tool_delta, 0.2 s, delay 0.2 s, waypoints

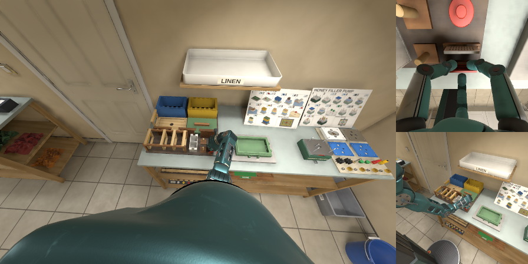R 109 825 418, 0 100 0, 83 0 -55, 23, tips 0 -20 153, 17 10 152, -17 10 152. Base. Head 16 55. Camera 1723, 0 82 57, 100 0 0

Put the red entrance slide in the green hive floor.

R500500499500500500493t500505500i496498500m504498500
